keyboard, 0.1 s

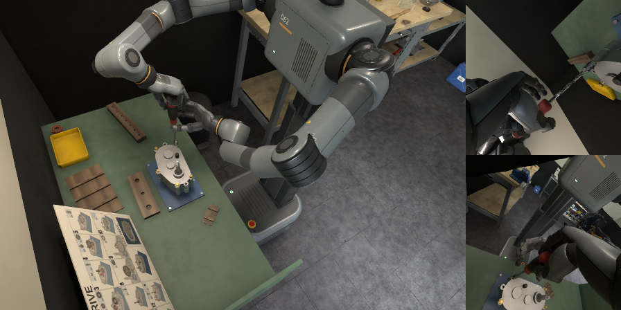R -128 652 633, 1 100 0, 95 -1 31, 23, tips 17 27 123, 25 67 125, 6 67 124, -13 40 61. L -123 722 632, -98 1 -17, 17 -14 -98, 52, tips 17 -12 123, 27 -81 125, 6 -81 124, -16 -81 121. Base. Camera 1807, 8 82 57, 99 -10 0

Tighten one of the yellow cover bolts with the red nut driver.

R> d1 e5 x15 ring 0 0 -1
